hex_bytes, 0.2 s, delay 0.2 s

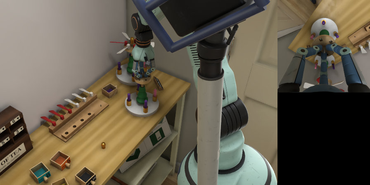R 28 849 1104, 1 100 0, -95 1 33, 12, tips 0 -13 146, 13 7 146, -12 7 146. Base. Camera 1815, 1 65 76, 100 -1 0

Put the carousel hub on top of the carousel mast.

800800800800800800D6F8007BB8048418218057BD824805800800800
